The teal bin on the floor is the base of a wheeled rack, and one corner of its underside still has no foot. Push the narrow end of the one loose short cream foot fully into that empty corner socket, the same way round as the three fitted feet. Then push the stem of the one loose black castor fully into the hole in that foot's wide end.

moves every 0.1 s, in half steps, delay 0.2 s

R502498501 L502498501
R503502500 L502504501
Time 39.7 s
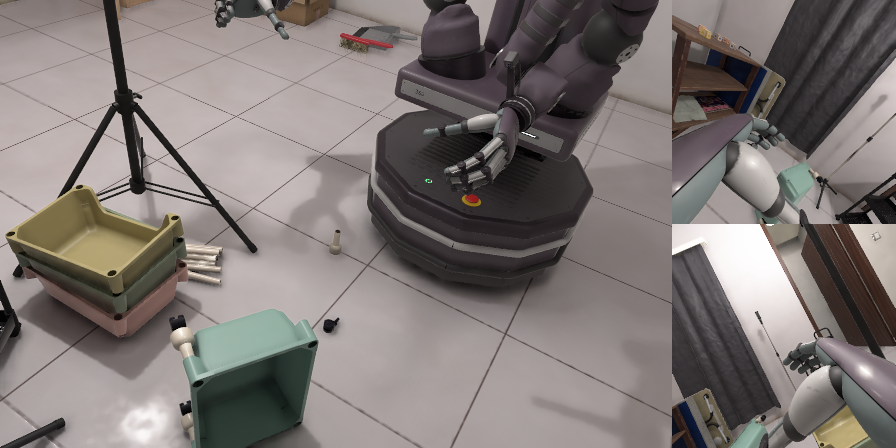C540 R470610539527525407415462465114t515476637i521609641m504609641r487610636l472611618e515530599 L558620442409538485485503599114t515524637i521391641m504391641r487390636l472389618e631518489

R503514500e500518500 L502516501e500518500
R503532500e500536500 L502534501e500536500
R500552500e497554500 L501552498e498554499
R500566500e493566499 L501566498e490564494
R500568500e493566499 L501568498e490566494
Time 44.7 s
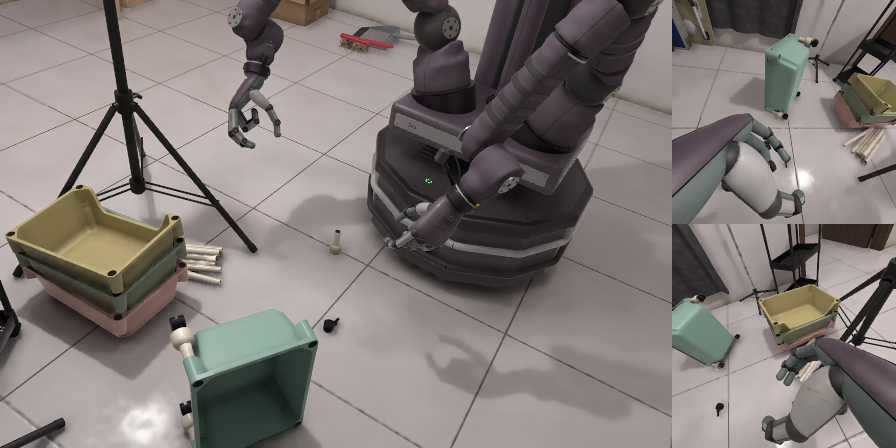C540 R475678527550575458414538465054t515507640i523576641m507576640r492533570l477532562e515551575 L551687470456568559544459580027t515491640i515432640m507465580r492468570l478469562e627558469

R496598431540548518500 L473550582518568510500t501480498i501518495m500500496r500500496l501499497
R496590421522552529500 L469546583514568514500t500499500i500498501m500500501r500501500l501500500
R499578423506548536500 L468542581509562521500i500491502m500500501
R503558434493540536500e443546527 L468534572503552521500e531646442
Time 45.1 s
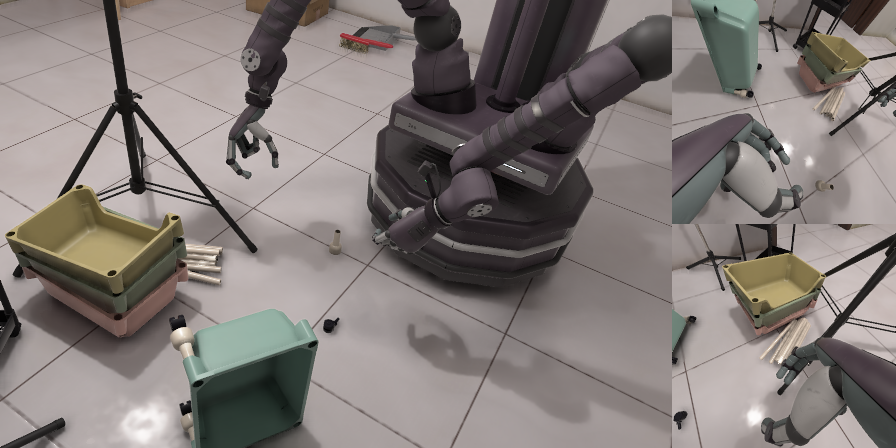C540 R474694517538586466408539495056t515506640i524577641m507577641r492533570l478532563e518557551 L549696484481560578570453554010t516478639i516441638m507465577r491468568l478468561e636579451

R504538446486528532500e431546560 L471530562498542521500
R503522450480520530500e435548555 L473528556496536520500
R503514444471514531500 L468534562491536523500
R509512434460508534500 L460542579484538528500
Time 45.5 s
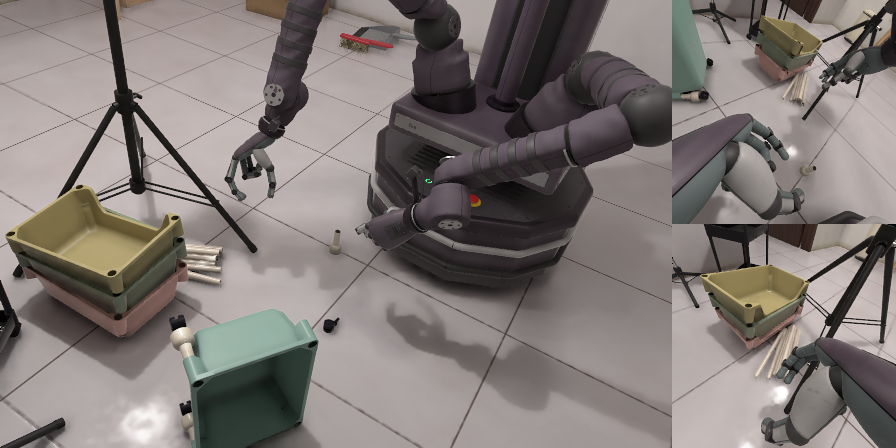C540 R473702507515589458403522511056t515506640i524577641m507577641r492533570l478532563e510564555 L545701494496559581586461533026t515487640i515428641m507465580r491468570l478469562e640599444

R515506426449502535500 L449550591474538533500
R521500426445494534500 L445552592467534535500e339458566
R525494430443488530500 L445554590463528537500e318434594
R533490433444480526500 L446562582460520534500
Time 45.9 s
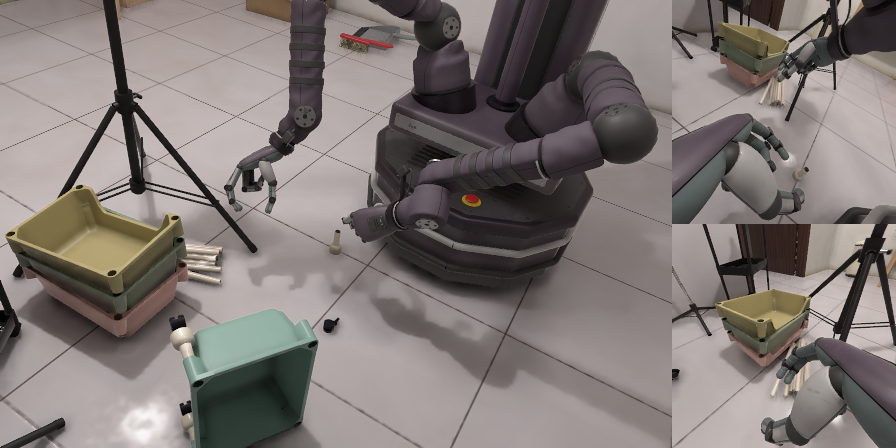C540 R473703496499580439401506510056t515506640i524577641m507577641r492533570l478532563e501575560 L538709506502567574596478518026t515487640i515428641m507465580r491468570l478469562e626603447

R539486436441474523500e452600532 L448574574460514532500
R545484438441468520500e455602538 L462588557469508524500
R548482444441464520500 L476596540480504514500
R552480447442460519500 L491590526
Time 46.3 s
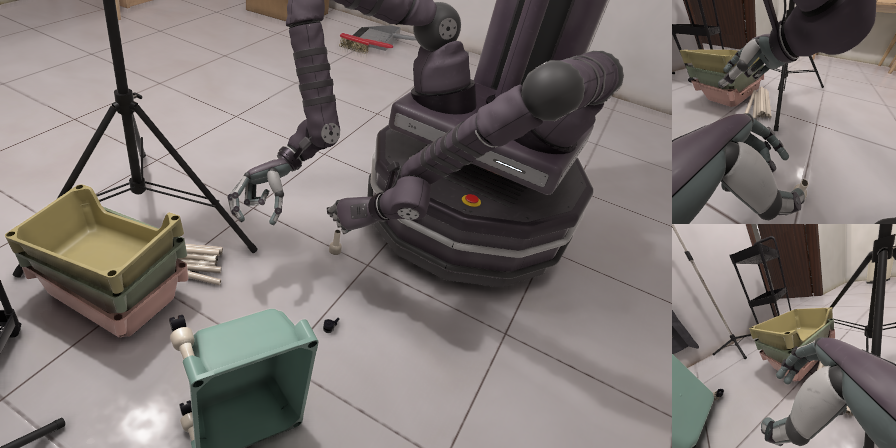C540 R478701485499558419400494498056t515506640i524577641m507577641r492533570l478532563e493589564 L530720518496580560599497510026t515488640i515428641m507465580r491468570l478469562e598596465

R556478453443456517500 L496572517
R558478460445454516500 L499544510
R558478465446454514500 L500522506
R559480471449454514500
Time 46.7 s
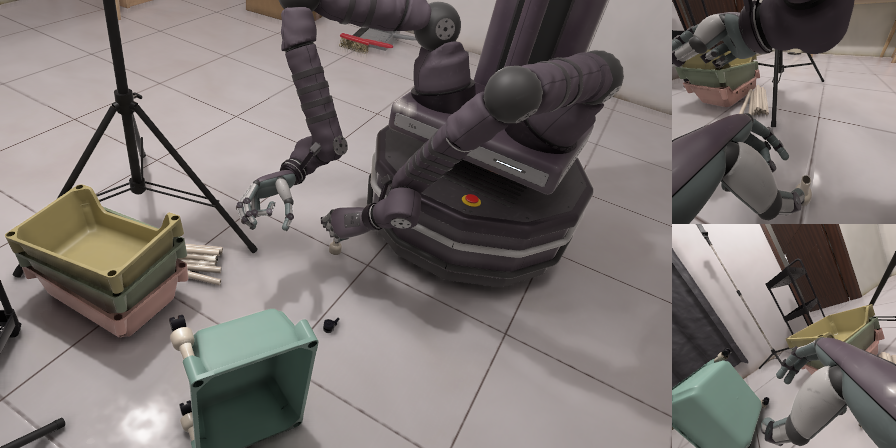C540 R487696476514532406404482480056t515506640i524577641m507577641r492533570l478532563e489603568 L528733521494582557600500510026t515488640i515428641m507465580r491468570l478469562e591605470

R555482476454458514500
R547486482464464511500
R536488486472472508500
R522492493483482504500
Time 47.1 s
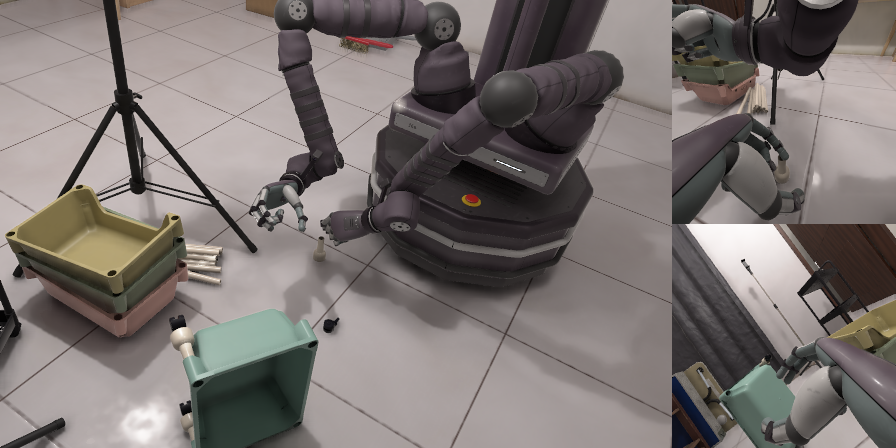C540 R496692471534509406412468465056t515506640i524577641m507577641r492533570l478532563e488615569 L528734521494582557600500510026t515488640i515428641m507465580r491468570l478469562e590606470

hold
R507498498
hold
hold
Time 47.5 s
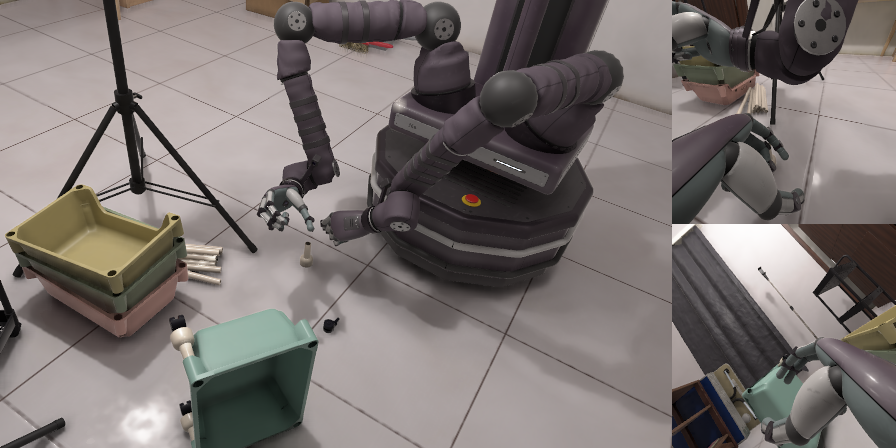C540 R499691470541503409415464461056t515506640i524577641m507577641r492533570l478532563e488618568 L528734521494582557600500510026t515488640i515428641m507465580r491468570l478469562e590606470

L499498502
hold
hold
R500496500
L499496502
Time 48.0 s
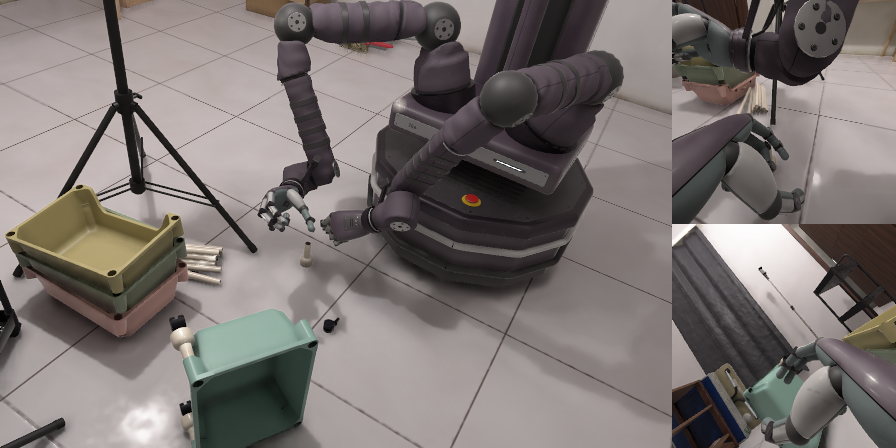C540 R500691470541503409415464461056t515506640i524577641m507577641r492533570l478532563e488618568 L528734522494582557600500510026t515488640i515428641m507465580r491468570l478469562e590606470

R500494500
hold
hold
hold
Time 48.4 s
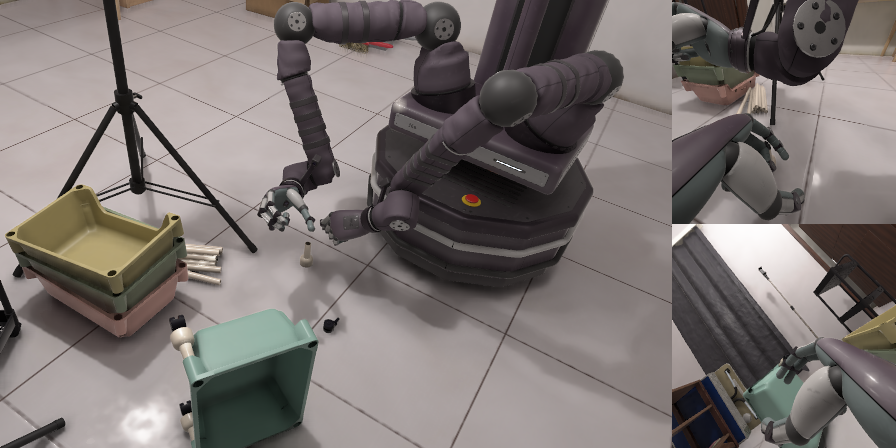C540 R499690470541503409415464461056t515506640i524577641m507577641r492533570l478532563e488618568 L528733522494582557600500510026t515488640i515428641m507465580r491468570l478469562e590606471

R499498502504498498500 L497496495500494500500
R496498505511494493500 L489496488500484500500
R491498508518490489500 L481492479500474500500
R489498509522488487500 L475492474500464500500
R489498509522488487500 L469492468500458500500
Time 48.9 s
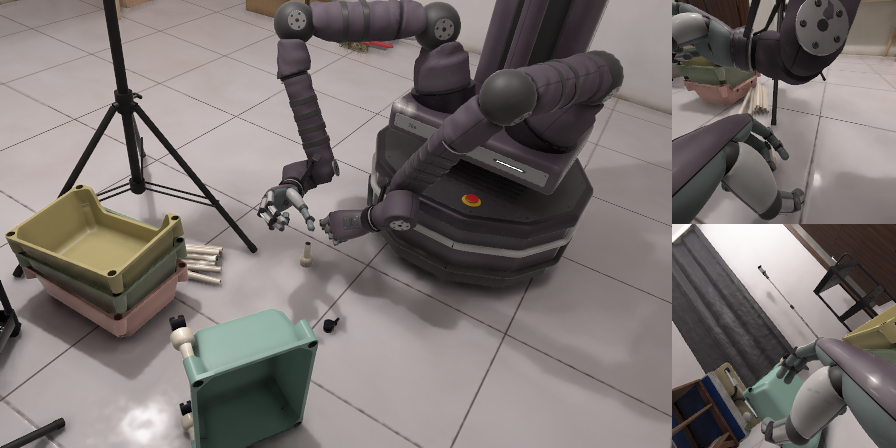C540 R499690471542505410415466459056t515506640i524577641m507577641r492533570l478532563e488615568 L527733521492582557599500514026t515488640i515428641m507465580r491468570l478469562e589605472

R492500509519490490500 L466494469500452500500
R495498506514494493500 L463496466500450500500
L465500467500450500500
L468504467500454500500
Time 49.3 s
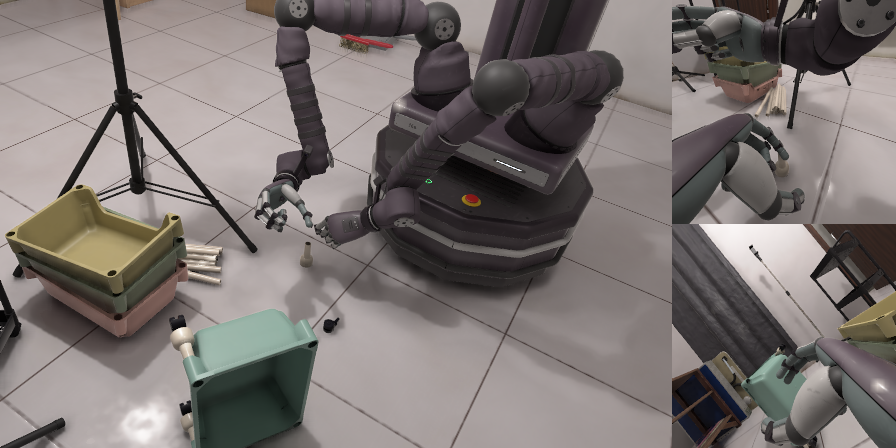C540 R498691472548511413416477450056t515506640i524577641m507577641r492533570l478532563e488609569 L522732516480582554593500535026t515488640i515428641m507465580r491468570l478469562e585603477

L468506470499458502500
R500498500 L474506475497464500500
L480504483497472500500
hold
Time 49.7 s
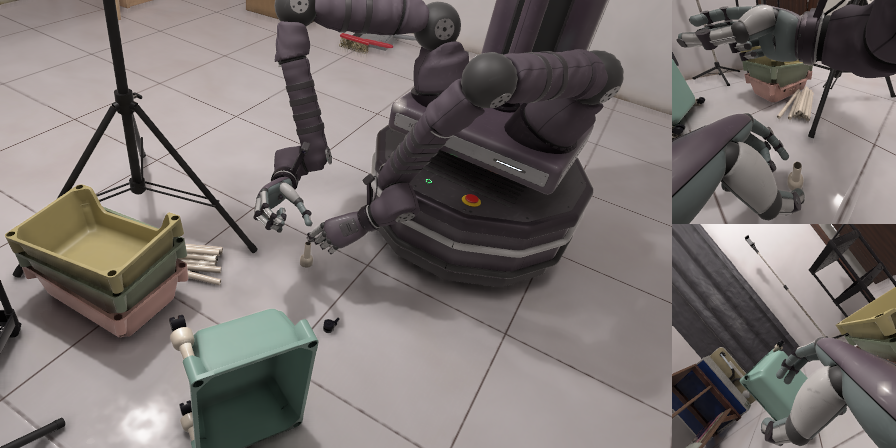C540 R498691473549513414416479449056t515506640i524577641m507577641r492533570l478532563e489608569 L516733511467581548582500557026t515488640i515428641m507465580r491468570l478469562e581604483

L494500495500492500500
hold
hold
hold
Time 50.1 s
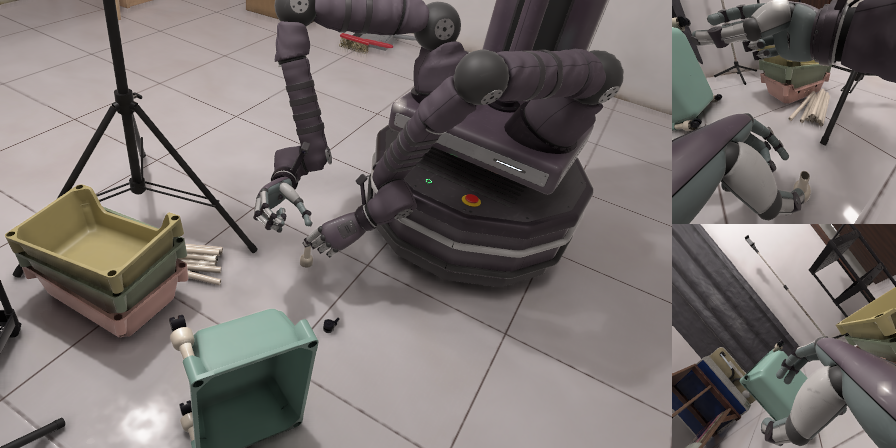C540 R498691472549513414416479449056t515506640i524577641m507577641r492533570l478532563e489608569 L514734509463582544576500565026t515488640i515428641m507465580r491468570l478469562e580604485

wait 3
L501498498
hold
hold
L495514506t500493500i500506500
L487530515
L481546523i500506500
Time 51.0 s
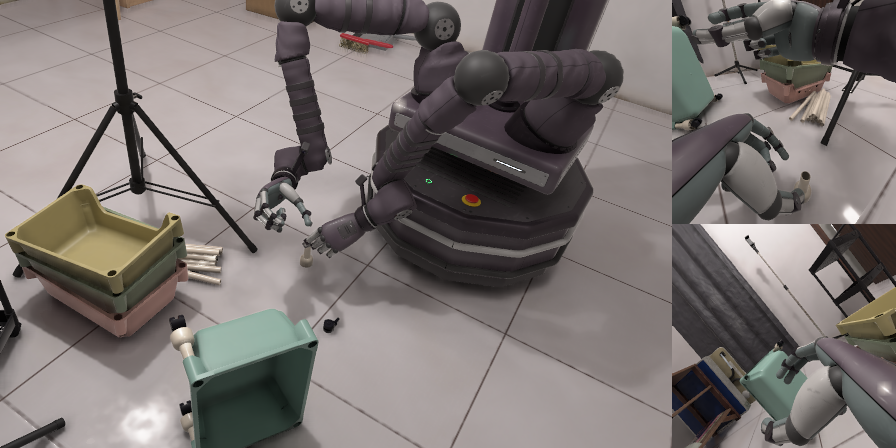C540 R498691472549513414416479449056t515506640i524577641m507577641r492533570l478532563e489608569 L513734508463582544576500565024t515486640i515429641m507465580r491468570l478469562e580604485

L475552526t500497499i500504499
L476548525t501489498i501511497m500500497r500499497l500499498
L480542520t500497500i500505499m500499500r500499500l499500500
L488526514t500492499i500509498m500500497r500499497l500499498
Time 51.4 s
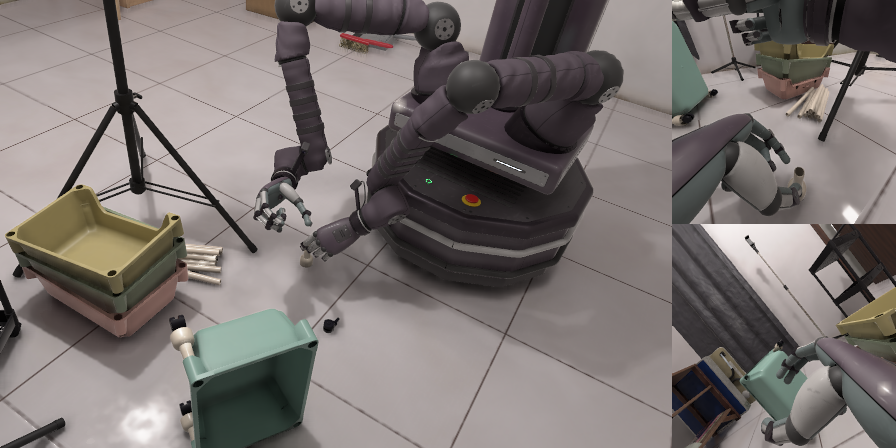C540 R498691472549513414416479449056t515506640i524577641m507577641r492533570l478532563e489608569 L510741512463582544576500565012t515478639i516438640m507465579r491468569l478468562e578612488

L494514508t499506501i499494502m500500502r500500502l500500501
Ll500500501
hold
hold
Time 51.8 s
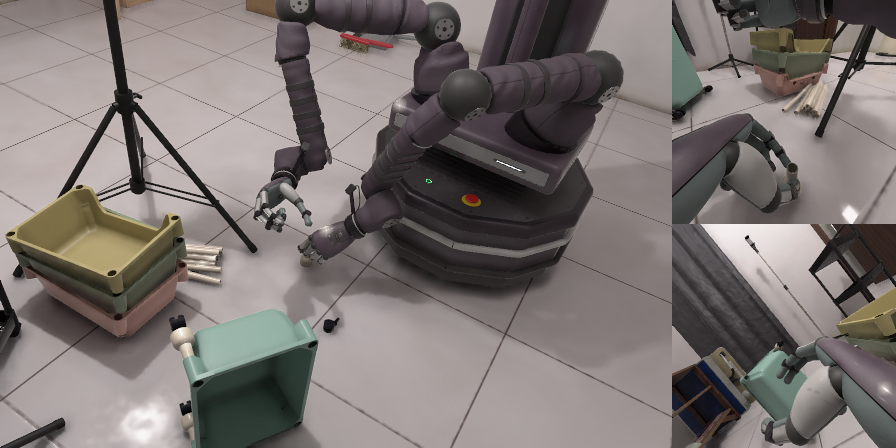C540 R498691472549513414416479449056t515506640i524577641m507577641r492533570l478532563e489608569 L509745514463582544576500565011t515478639i515438640m507465579r491468570l478468562e576616490

hold
Lt500494500i500506500
hold
Li500506500
Lt500495500i500506500
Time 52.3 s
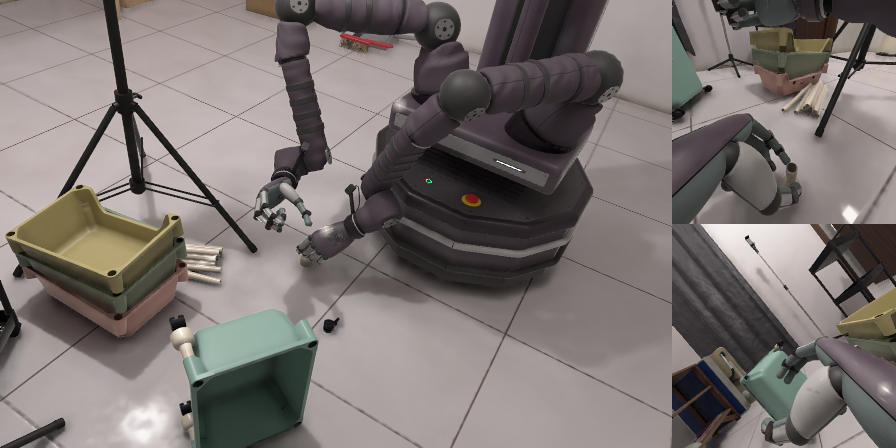C540 R498691472549513414416479449056t515506640i524577641m507577641r492533570l478532563e489608569 L509745514463582544576500565008t515476640i515440641m507465580r491468570l478468562e576616490

Lt500496500i500506500
Lt500496500i500506500
Lt500497499i500504498
Lt501492498i501509496m500500497r500500497l500500498
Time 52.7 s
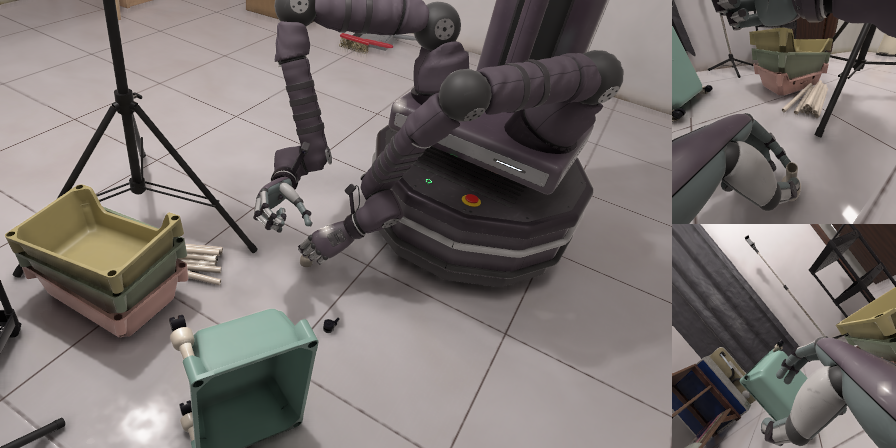C540 R498691472549513414416479449056t515506640i524577641m507577641r492533570l478532563e489608569 L508745514463582544576500565003t515473640i515444642m507465580r491468570l478468562e576616490

Lt501487496i502513494m500500496r500500496l500500497
Lm500500496
Lt501486496i502514494m500500496r500500496l500499497
Lm500500496l500499497
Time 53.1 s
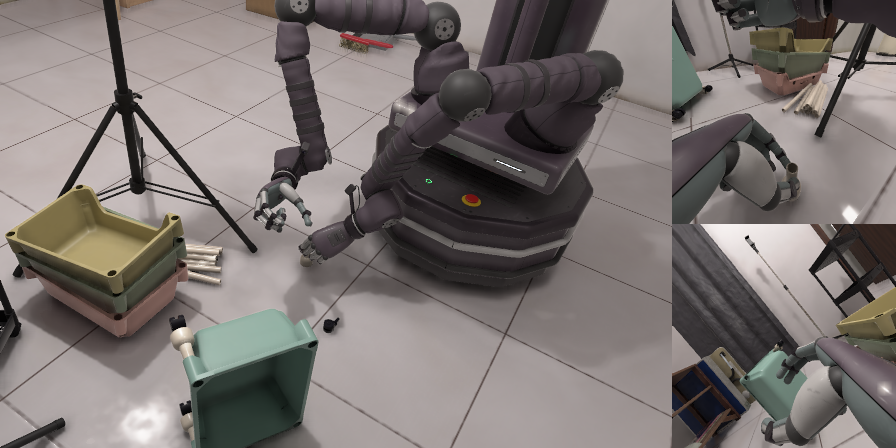C540 R498691472549513414416479449056t515506640i524577641m507577641r492533570l478532563e489608569 L509745514463582544576500565001t515472639i515445641m507465576r491468567l478468560e576616490

Lm500500496r500499496l500499497
Lm500500496r500499497l500499497
L500494500
L500478500m500500496r500499497l500499497
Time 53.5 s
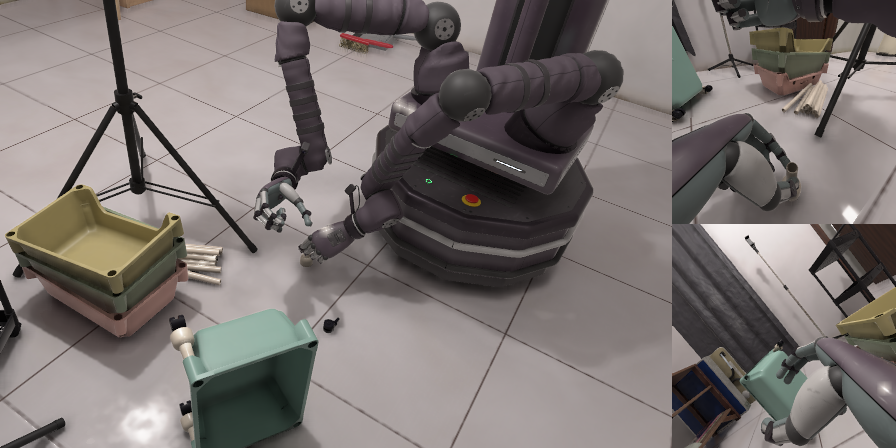C540 R498691472549513414416479449056t515506640i524577641m507577641r492533570l478532563e489608569 L509745514463582544576500565001t515472639i515446641m507465571r491467562l478467556e576616490

L501456498
L502428488506496502500e511440483
L505410473512494505500m500498498r499499498l500499498e528426461
L507406443526488509500
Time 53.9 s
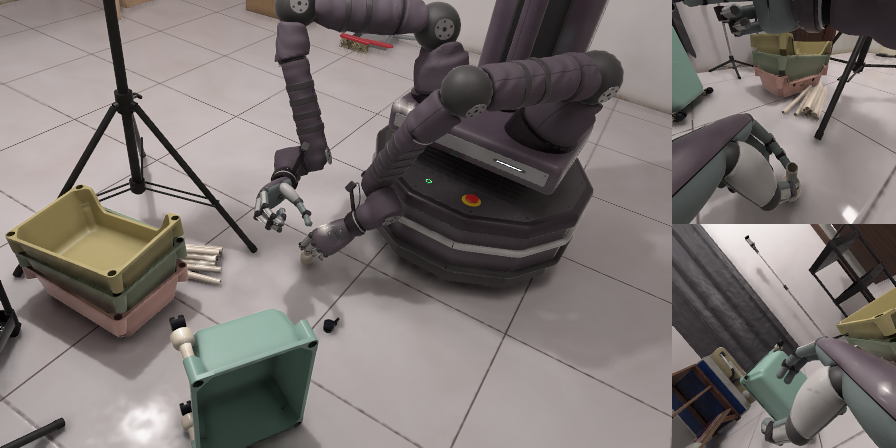C540 R498691472549513414416479449056t515506640i524577641m507577641r492533570l478532563e489608569 L509740514462582544576500565001t515472639i515446641m507465567r491466559l478466553e577611489

L512412415538482514500
L514422394551478517500r500498499
L515426384554476520500
L516428380558476521500
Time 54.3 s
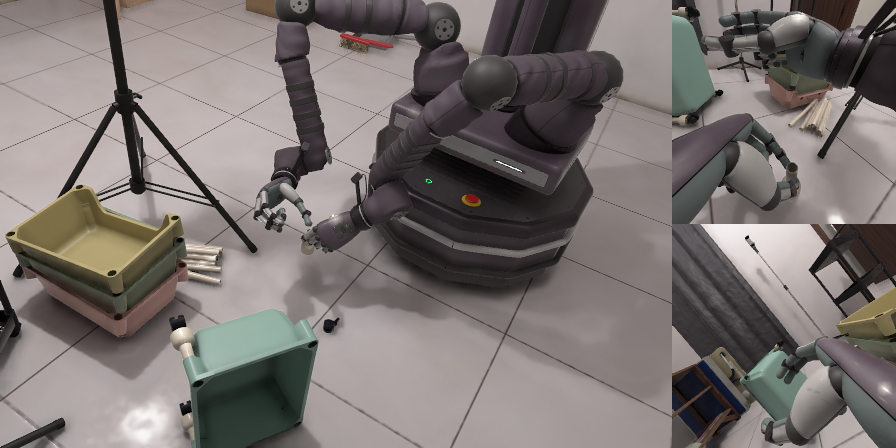C540 R498691472549513414416479449056t515506640i524577641m507577641r492533570l478532563e489608569 L509726504454571553570493571002t515472639i515446641m507463566r490464558l477465552e587604474

L516430380557474522500
L516432380557474522500
L516432380557474522500
L516430380556474521500
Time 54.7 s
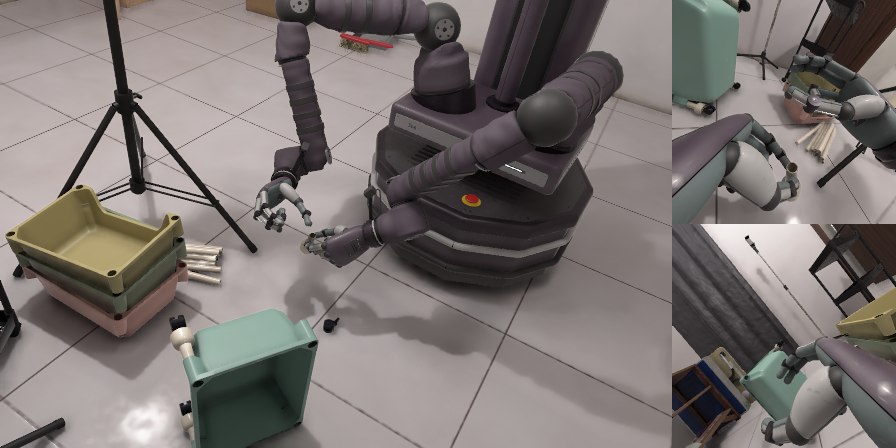C540 R498691473549513414416479449056t515506640i524577641m507577641r492533570l478532563e489608569 L511714486440547564562477575002t515472639i515446641m507463566r491463557l477465552e611609453

L517432381557474519500
L516430382557474519500
R501498498 L516432385556474521500
R507502485 L514436391553476521500
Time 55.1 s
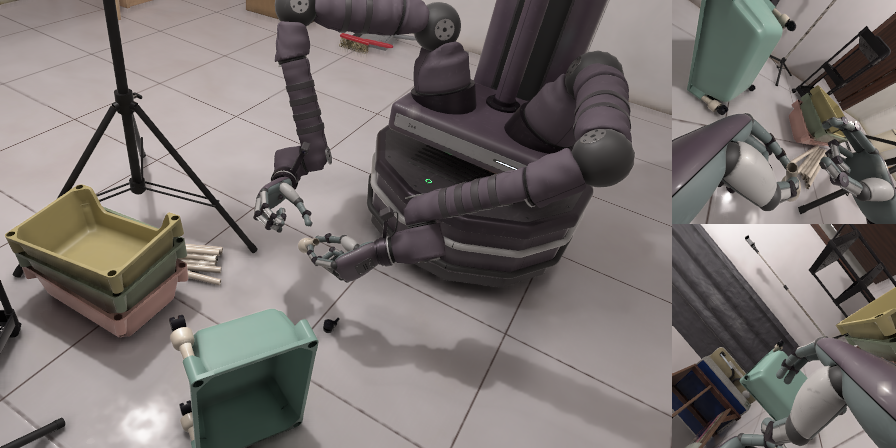C540 R498691472549513414416479449056t515506640i524577641m507577641r492533570l478532563e489608569 L512703468427521565555461574002t515472639i515446641m507463566r491463557l477465552e634620443

R513504472 L513442401548478520500
R517506462 L510452420540482515500
R518504460 L509462437531486513500
R515504470 L505474463519490508500
